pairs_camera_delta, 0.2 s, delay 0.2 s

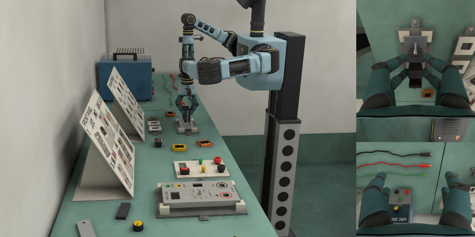R 56 -351 2255, -1 95 31, 11 31 -95, 112, tips 19 -66 131, 19 66 131, -19 66 131, -19 -66 131. L 41 -37 1851, 0 95 32, -100 2 -9, 23, tips 19 19 130, 19 -20 131, -19 -20 131, -19 20 131. Base. Camera 635, 1 -95 -31

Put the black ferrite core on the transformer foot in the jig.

R: position x=+0 y=+0 z=+0 rotation rx=+0.0 ry=+0.0 rz=+0.1 | L: position x=+1 y=+9 z=+3 rotation rx=+0.1 ry=+0.0 rz=+0.1 grip=-15 thumb thumb_x=+0 thumb_y=-21 thumb_z=-9 index index_x=+0 index_y=+35 index_z=-20 middle middle_x=+0 middle_y=+34 middle_z=-19 ring ring_x=+0 ring_y=-33 ring_z=-18 | base forward=+0 left=+0 turn_left=+0.0
